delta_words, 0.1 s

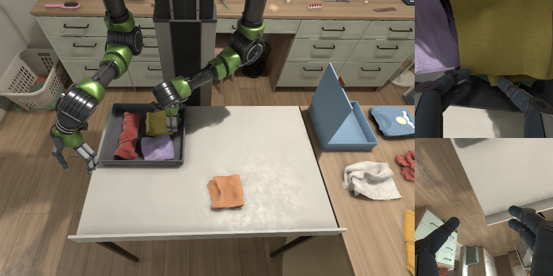R -400 706 348, 2 91 -42, 98 -9 -16, 77, tips 0 -48 145, 12 46 146, -12 46 146. L -118 827 618, 0 100 -10, 6 10 99, 42, tips 0 30 146, 12 -29 147, -12 -29 146. Base. Camera 868, 3 83 55, 100 -3 0

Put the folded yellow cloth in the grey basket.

R open 1t500500500i500500500m500500500 L right 1 down 2 near 1 tipnear 1 open 1t500500500i500500500m500500500 B500500500
